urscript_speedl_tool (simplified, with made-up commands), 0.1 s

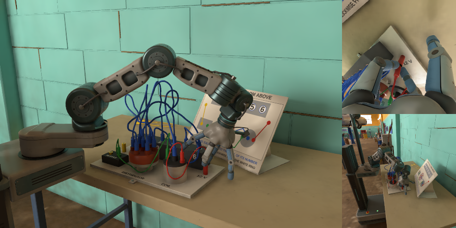R 116 477 1086, -36 91 20, -47 1 -88, 6, tips 0 -12 155, 98 0 156, 0 13 157, -98 0 156. Base. Camera 529, -1 27 96, 100 2 0

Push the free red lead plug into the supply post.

speedl(in_tool([0.000, 0.000, 0.000, 0.00, 0.00, 0.00]), a=5)
rq_move(255)
set_thumb([0.000, 0.000, 0.000])
set_index([0.000, 0.000, 0.000])
set_middle([0.000, 0.000, 0.000])
set_ring([0.000, 0.000, 0.000])
set_base([0.000, 0.000, 0.00])
